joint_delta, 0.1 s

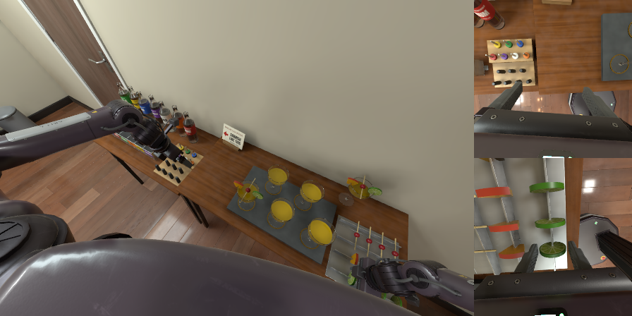R joints 59 79 -124 105 -27 -19 32, 231 -397 45, 0 0 -100, -96 27 0, 55. L joints 62 77 -79 106 -59 -10 89, 473 342 243, 27 -13 -96, -43 -90 0, 110. Torso joints 938. Base. Camera 125 17 819, 57 14 -81, 23 -97 0

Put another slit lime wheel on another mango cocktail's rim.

R500499501499498501501497 L500499500499500500500500 B500500500
